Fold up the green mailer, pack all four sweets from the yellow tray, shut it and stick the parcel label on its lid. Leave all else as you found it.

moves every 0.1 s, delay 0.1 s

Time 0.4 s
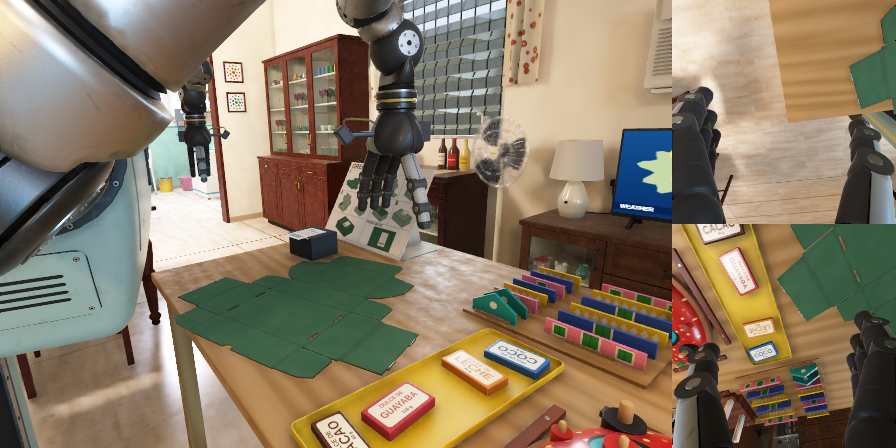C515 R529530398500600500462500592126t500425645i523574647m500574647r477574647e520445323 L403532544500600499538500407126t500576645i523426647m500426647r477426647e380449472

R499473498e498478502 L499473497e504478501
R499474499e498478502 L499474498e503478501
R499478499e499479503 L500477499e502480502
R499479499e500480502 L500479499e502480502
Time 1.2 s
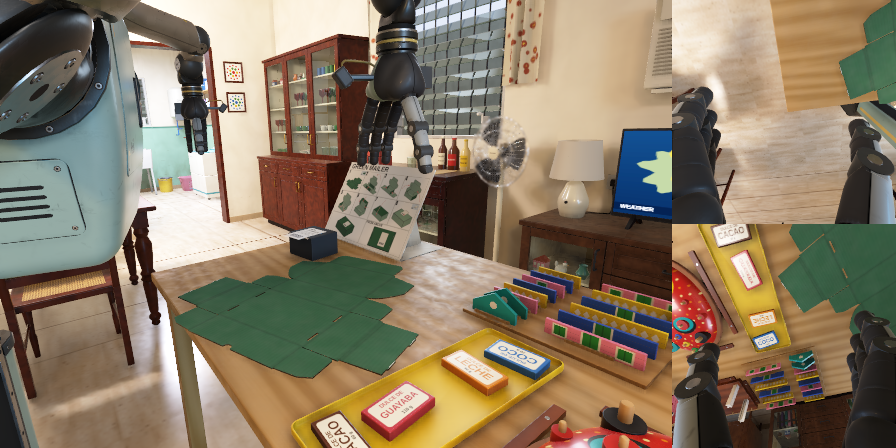C515 R529511398500600500462500592126t500425645i523574647m500574647r477574647e520426323 L403512544500600499538500407126t500576645i523426647m500426647r477426647e380430472

R499488498e502486503 L500488498e500487503
hold
hold
R500500499
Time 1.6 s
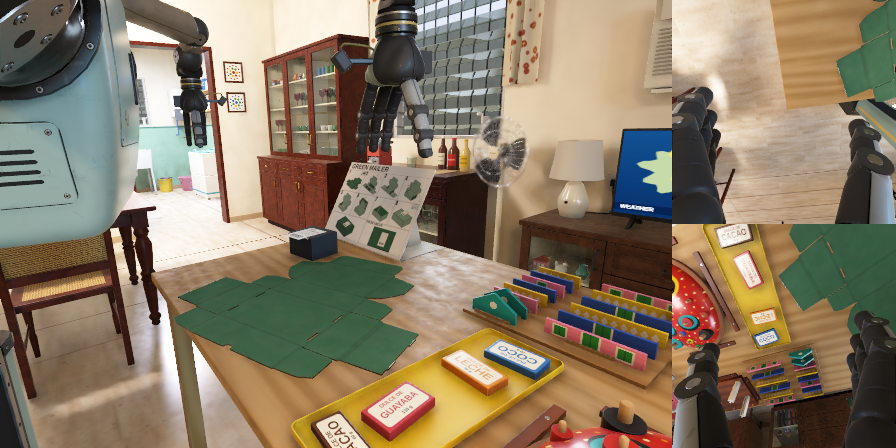C515 R529508398500600500462500592126t500425645i523574647m500574647r477574647e520422323 L403510544500600499538499407126t500576645i523426647m500426647r477426647e380427472

hold
hold
Lt500501500i500499500m500499500r500499500
Lt500507496i500493497m500493497r500493497
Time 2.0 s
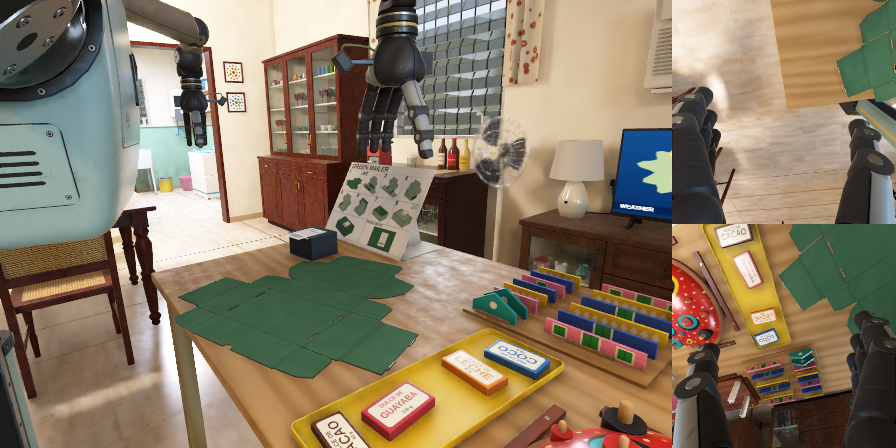C515 R529508398500600500462500592126t500425645i523574647m500574647r477574647e520422323 L403509544500600499538499407126t500576645i523426646m500426646r477426646e380427472

Lt500516490i500483491m500483491r500483491
Lt500522484i500479488m500479488r500479488
Lt500522483i500481487m500481487r500481487
R499499498 Li500486489m500486489r500486489
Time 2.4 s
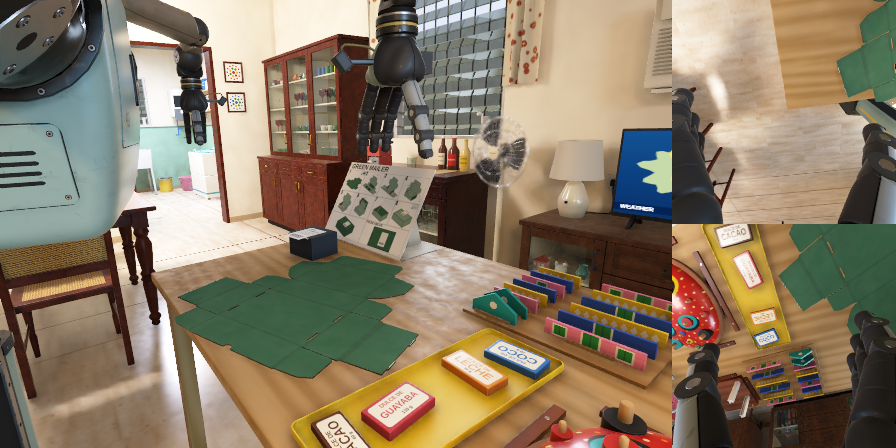C515 R529508398500600500462500592126t500425645i523574647m500574647r477574647e520422323 L403509544500600499538499407126t500594633i523406636m500406636r477406636e380427472

hold
hold
Li500498498m500498498r500498498
Rt500499499i500501499m500501499r500501499
Rt500493496i500508497m500508497r500508497 Lt500500499
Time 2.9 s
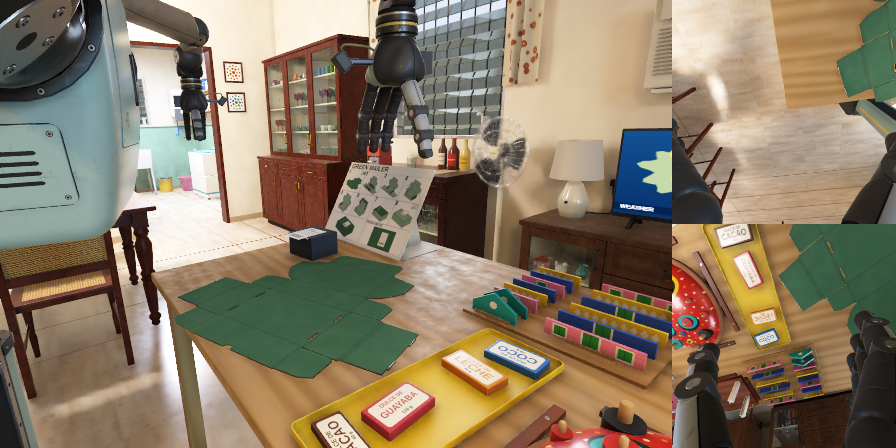C515 R529508398500600500462500592126t500425645i523574647m500574647r477574647e520422323 L403509544500600499538499407126t500602626i523398629m500398629r477398629e380427472

Rt500483489i500518490m500518490r500518490
Rt500477483i500523486m500523486r500523486
Rt500478483i500520487m500520487r500520487
Ri500514489m500514489r500514489
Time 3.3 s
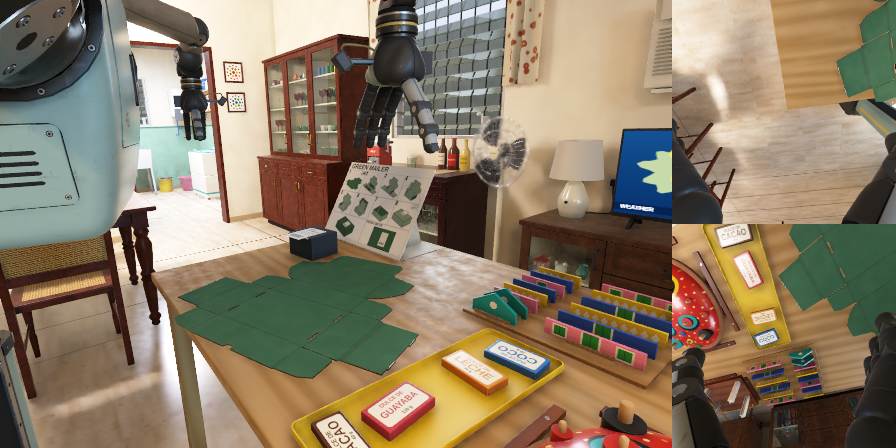C515 R529508398500600500462500592126t500406632i523595635m500595635r477595635e520422323 L403509544500600499538499407126t500602625i523398629m500398629r477398629e380427472

hold
hold
hold
R499494498t500503503i500497502m500497502r500497502 L499494498t500498502i500503502m500503502r500503502
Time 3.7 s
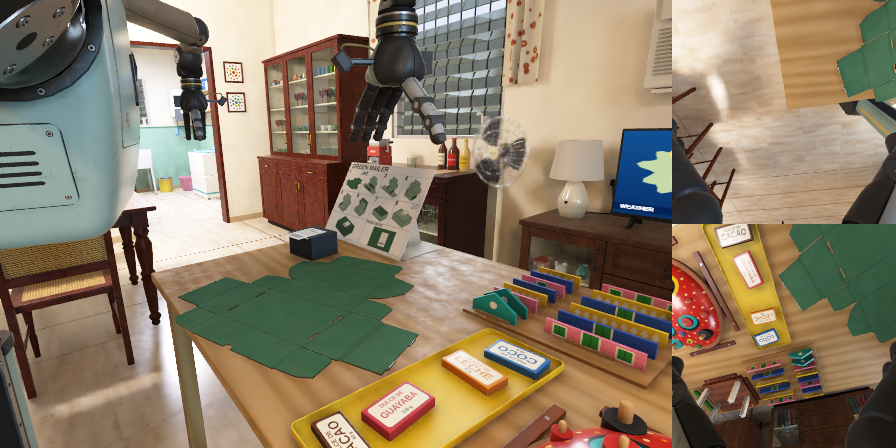C515 R529508398500600500462500592126t500398626i523601630m500601630r477601630e520422323 L403509544500600499538499407126t500602625i523398629m500398629r477398629e380427472

R499490498t500507506i500494504m500494504r500494504e492492501 L499489498t500494506i500507505m500507505r500507505e507493498
R499492498t500511509i500490506m500490506r500490506e492493502 Lt500491508i500511506m500511506r500511506e507493498
Rt500512510i500489507m500489507r500489507 Lt500489510i500512508m500512508r500512508
Rt500512510i500488508m500488508r500488508 L500499498t500488510i500511508m500511508r500511508
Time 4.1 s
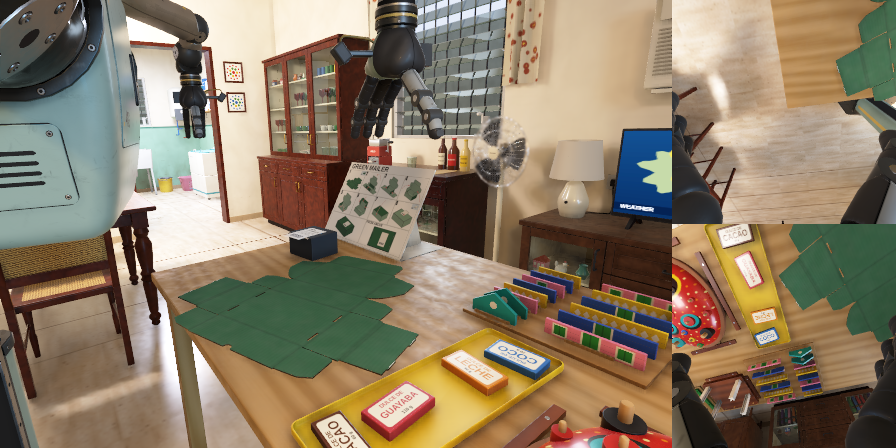C515 R529505398500600500462500592126t500406633i523592635m500592635r477592635e518420323 L403507544500600499538500407126t500595631i523408635m500408635r477408635e381424471

Rt500512508i500490507m500490507r500490507 Lt500488509i500511508m500511508r500511508
Rt500512508i500489507m500489507r500489507 Lt500487508i500512507m500512507r500512507
Rt500512507i500489507m500489507r500489507 Lt500487508i500512507m500512507r500512507
Rt500512505i500488505m500488505r500488505 L498498497t500487506i500512505m500512505r500512505
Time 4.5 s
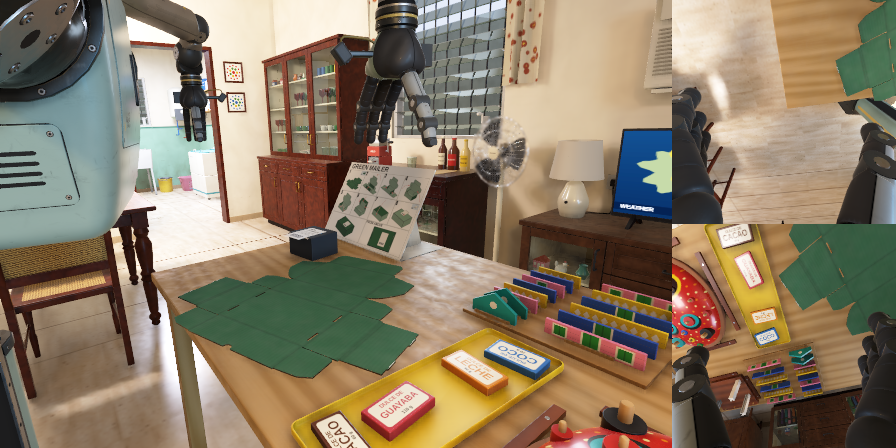C515 R529506398500600500462500592126t500419642i523580643m500580643r477580643e518420323 L403507544500600499538499407126t500582641i523421644m500421644r477421644e381424471

R499498497t500512503i500488503m500488503r500488503 L498497496t500490504i500512503m500512503r500512503
Ri500488501m500488501r500488501 Lt500491502i500512501m500512501r500512501
Rt500503500i500490500m500490500r500490500 Li500510500m500510500r500510500
Ri500490500m500490500r500490500 Lt500496500i500509500m500509500r500509500
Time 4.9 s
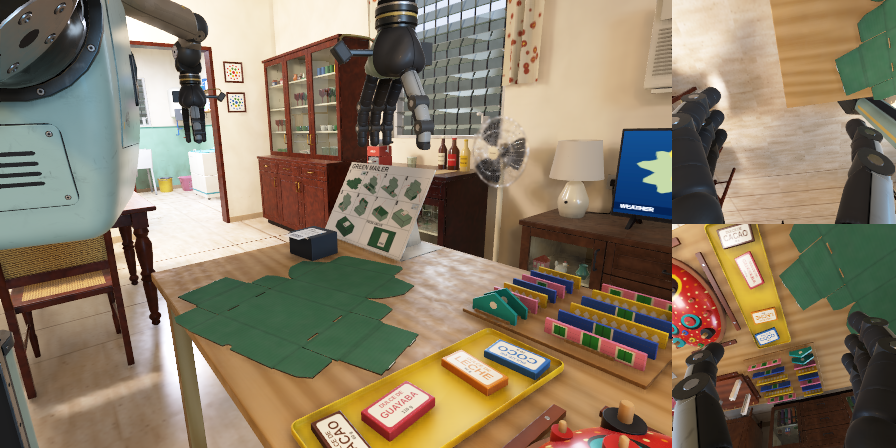C515 R529505398500600500462500592117t500430645i523565647m500565647r477565647e518420323 L402506543500600499538500407117t500571645i523436647m500436647r477436647e381424471

Rt500501500i500490500m500490500r500490500 Lt500495500i500510500m500510500r500510500
Rt500505500i500489500m500489500r500489500 Lt500493500i500511500m500511500r500511500
Rt500509500i500489500m500489500r500489500 Lt500490500i500511500m500511500r500511500
Rt500511500i500489500m500489500r500489500 Lt500489500i500511500m500511500r500511500
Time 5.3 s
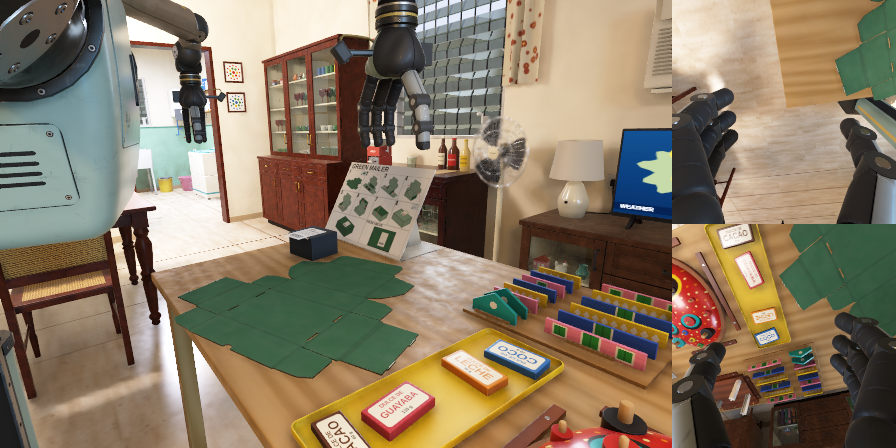C515 R529505398500600500462500592101t500433645i523552646m500552646r477552646e518420323 L403506543500600499538499407099t500564646i523448647m500448647r477448647e381424471

Rt500512500i500489500m500489500r500489500 Lt500490500i500511500m500511500r500511500
Rt500511500i500488500m500488500r500488500 Lt500490500i500512500m500511500r500511500
Rt500511499i500488500m500488500r500488500 Lt500490500i500512500m500512500r500512500 B497505503
Rt500511499i500488500m500488500r500488500 Lt500489500i500512500m500512500r500512500 B492515509
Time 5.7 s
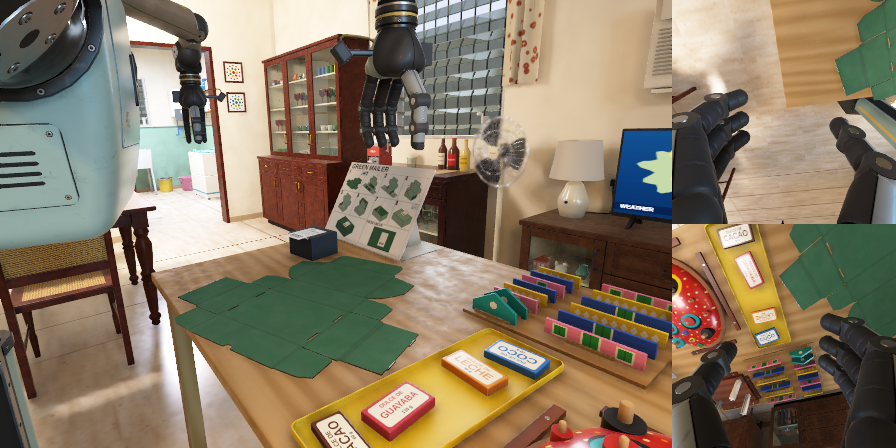C515 R529505398500600500461500592076t500446645i523539646m500539646r477539646e518420323 L402506543499600499538500408075t500553646i523461647m500461647r477461647e380424471

Rt500511500i500489500m500489500r500489500 Lt500489500i500511500m500511500r500511500 B485526516
R494498502t500512500i500495500m500495500r500495500 Lt500489500i500505500m500505500r500505500 B478536523
Rt500511500i500495500m500495500r500495500 Lt500490500i500504500m500505500r500505500 B473544528
Rt500511500 Lt500490500 B470549531
